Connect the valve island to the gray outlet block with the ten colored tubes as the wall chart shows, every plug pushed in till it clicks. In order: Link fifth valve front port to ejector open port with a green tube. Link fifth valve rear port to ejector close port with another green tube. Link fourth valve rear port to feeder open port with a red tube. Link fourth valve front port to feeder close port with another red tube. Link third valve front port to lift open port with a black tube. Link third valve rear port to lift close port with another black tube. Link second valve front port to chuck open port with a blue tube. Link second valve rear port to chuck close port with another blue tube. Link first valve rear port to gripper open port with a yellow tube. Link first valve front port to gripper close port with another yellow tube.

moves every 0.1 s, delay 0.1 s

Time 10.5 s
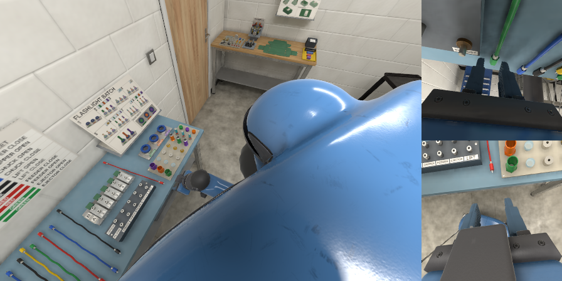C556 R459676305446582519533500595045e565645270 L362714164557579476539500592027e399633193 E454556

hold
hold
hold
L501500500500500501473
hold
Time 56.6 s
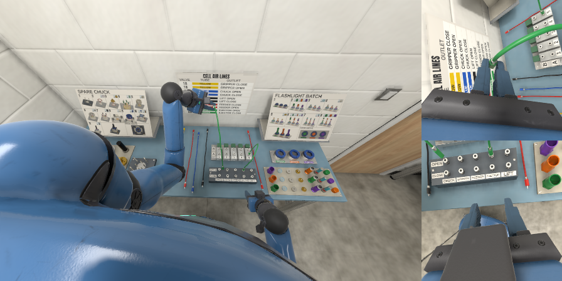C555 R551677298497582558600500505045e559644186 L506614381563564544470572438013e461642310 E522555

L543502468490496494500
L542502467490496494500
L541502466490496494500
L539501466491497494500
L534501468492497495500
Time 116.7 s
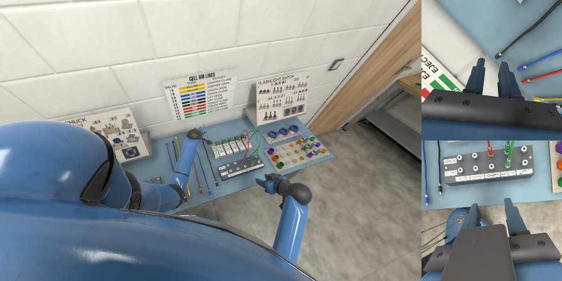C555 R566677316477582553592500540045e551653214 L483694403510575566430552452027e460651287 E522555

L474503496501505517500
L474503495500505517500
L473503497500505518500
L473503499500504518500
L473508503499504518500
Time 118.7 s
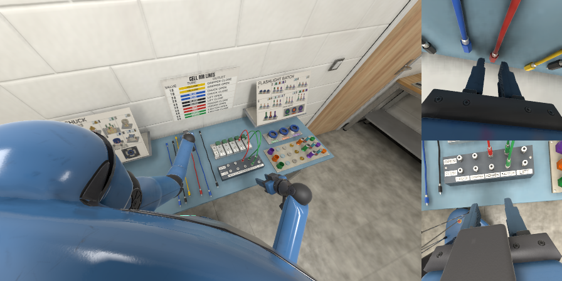C555 R566677316477582553592500540045e551653214 L454713412476571566406500466027e459647297 E522555

L500502499
hold
hold
L500500500500500500474
hold
L500500500
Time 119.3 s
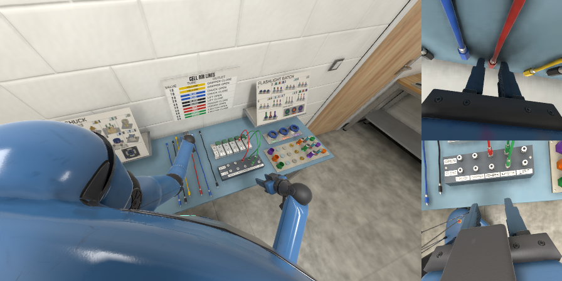C555 R566677316477582553592500540045e551653214 L454715412476571566406500466027e459647298 E522555

hold
hold
hold
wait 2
L500489499500499499500
L500478497500498498500
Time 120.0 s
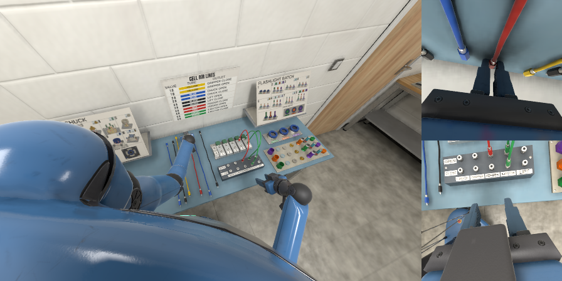C555 R566677316477582553592500540045e551653214 L454715412476571566406500466013e459647298 E522555

L500475497500497497500
L499475498500496496500
L498475499500495494500
L498476499500494492500
L499471498500494491500
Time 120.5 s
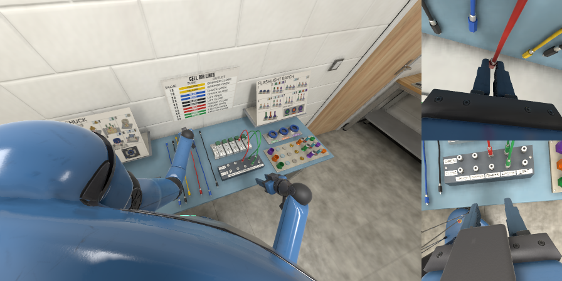C555 R566677316477582553592500540045e551653214 L454702411478573565408507460013e459649294 E522555

L501465496501494490500
L503459493501495489500
L505453491500496487500
L506450490500495485500
L506449490501495483500
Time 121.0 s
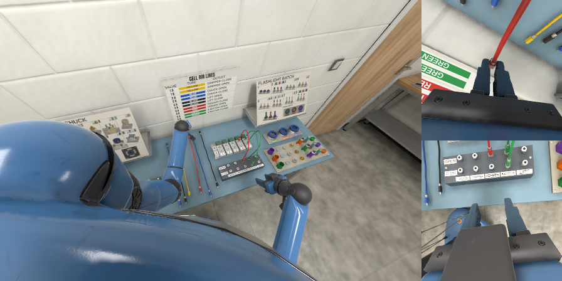C555 R566677316477582553592500540045e551653214 L455681408487576564417526451013e457649292 E522555

L507449491501495483500
L506450491501495483500
L507450490502495484500
L509450489502496484500
L513452488501496483500
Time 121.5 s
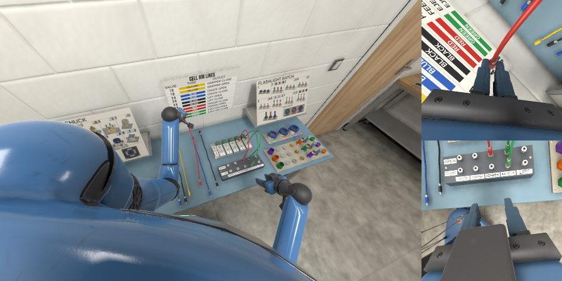C555 R566677316477582553592500540045e551653214 L458653402505575565434552445013e456649294 E522555

L516453487501496484500
L522457485501496484500
L527464484500497485500
L530469484499497486500
L531473484498497486500
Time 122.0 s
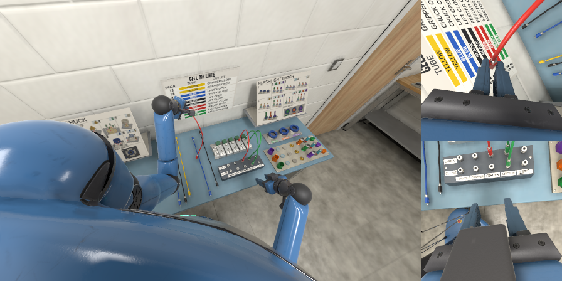C555 R566677316477582553592500540045e551653214 L469629394522570568457569442013e456647300 E522555

L533477484498497486500
L536479483497497486500
L540483482496496486500
L544487482495496486500
L547492482494496486500
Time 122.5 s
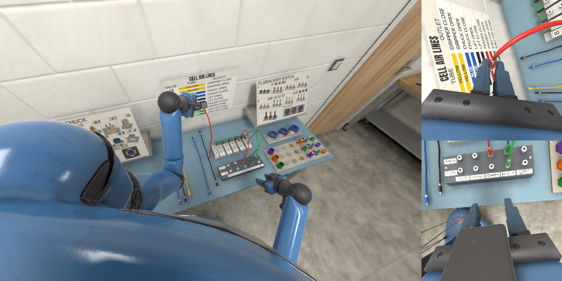C555 R566677316477582553592500540045e551653214 L488617384535566566480575436013e461645303 E522555

L550496481493496486500
L550499481493496487500
L550500480493496488500
L549502479492496489500
L547503479492496489500
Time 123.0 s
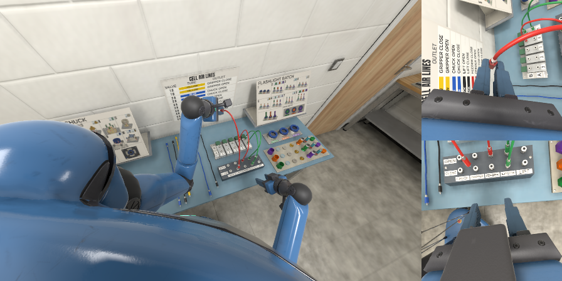C555 R566677316477582553592500540045e551653214 L516615374546564562504568427013e471645300 E522555

L542502480493497490500
L536501481494498492500
L530501483495498493500
L525501485496498494500
L523501486496498495500
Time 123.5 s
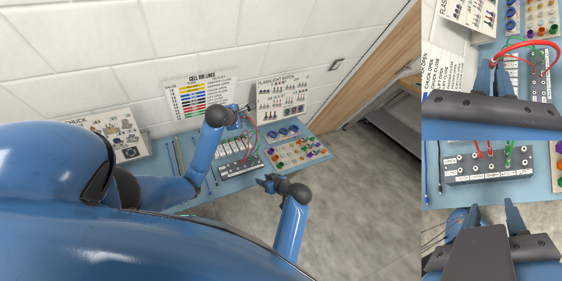C555 R566677316477582553592500540045e551653214 L538616363553563557520556419013e479645295 E522555

L522501486496498495500
L522500487496499495500
L519500489496499496500
L511500494
hold
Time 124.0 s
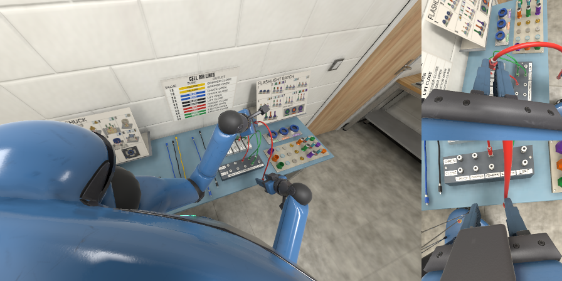C555 R566677316477582553592500540045e551653214 L550617356557562554527547416013e483645292 E522555

L499500500500500499500
hold
hold
hold
hold
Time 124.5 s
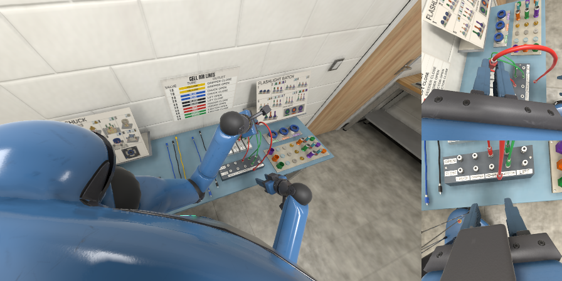C555 R566677316477582553592500540045e551653214 L551617356557562554528547416013e483645292 E522555

hold
hold
hold
hold
hold
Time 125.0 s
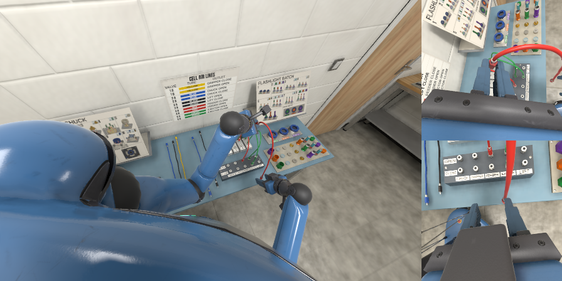C555 R566677316477582553592500540045e551653214 L551617356557562554528547416013e483645292 E522555

hold
hold
hold
hold
hold
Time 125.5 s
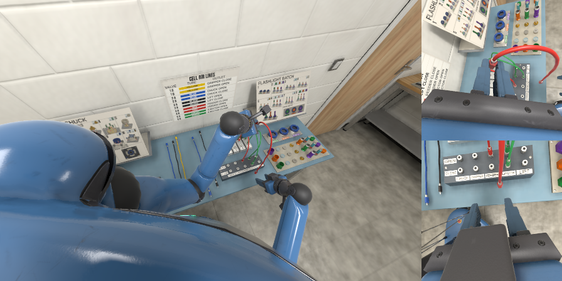C555 R566677316477582553592500540045e551653214 L551617356557562554528547416013e483645292 E522555

hold
hold
hold
hold
hold
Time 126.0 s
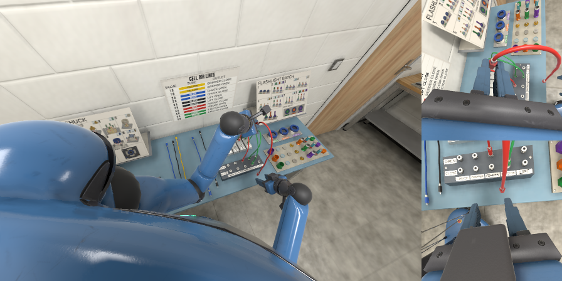C555 R566677316477582553592500540045e551653214 L551617356557562554528547416013e483645292 E522555

hold
hold
hold
hold
hold
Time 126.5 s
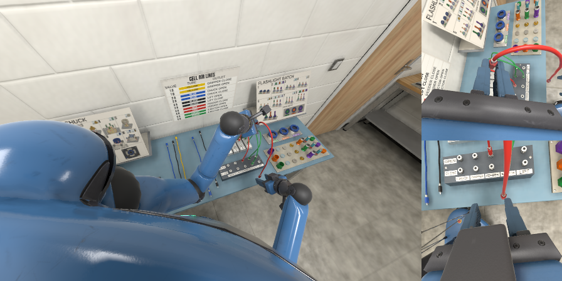C555 R566677316477582553592500540045e551653214 L551617356557562554528547416013e483645292 E522555

hold
hold
hold
hold
hold
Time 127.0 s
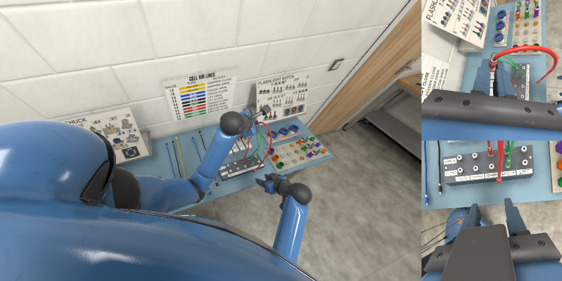C555 R566677316477582553592500540045e551653214 L551617356557562554528547416013e483645292 E522555

hold
hold
hold
hold
hold
